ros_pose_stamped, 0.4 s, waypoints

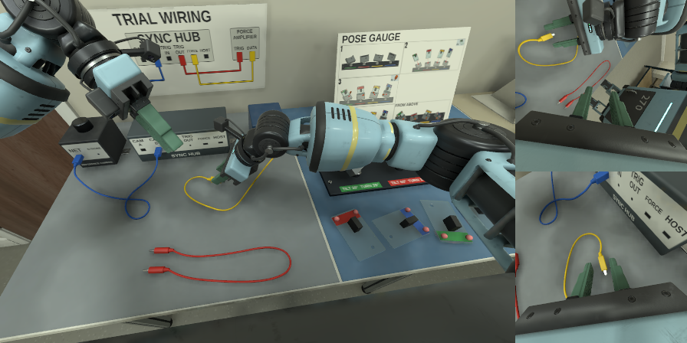R 537 45 39, 22 60 -77, 94 -33 1, 30. L 457 99 229, -40 -50 -77, -61 -48 63, 32. Base. Head -8 50. Camera 188 -10 461, 63 -9 -77, -14 -99 0
right_pose: {position: {x: 0.5375, y: 0.0445, z: 0.0393}, orientation: {x: -0.765, y: -0.547, z: -0.281, w: 0.192}}
right_gripper: {position: 0.0301}
left_pose: {position: {x: 0.4573, y: 0.0987, z: 0.2292}, orientation: {x: 0.856, y: -0.389, z: -0.085, w: 0.331}}
left_gripper: {position: 0.0318}
base: {forward: 0.0000, left: 0.0000, turn_left: 0.000}
head: {pan: -0.136, tilt: 0.880}

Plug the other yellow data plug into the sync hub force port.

right_pose: {position: {x: 0.5401, y: 0.0439, z: 0.0151}, orientation: {x: -0.740, y: -0.580, z: -0.272, w: 0.204}}
right_gripper: {position: 0.0268}
left_pose: {position: {x: 0.4575, y: 0.0987, z: 0.2292}, orientation: {x: 0.856, y: -0.389, z: -0.085, w: 0.331}}
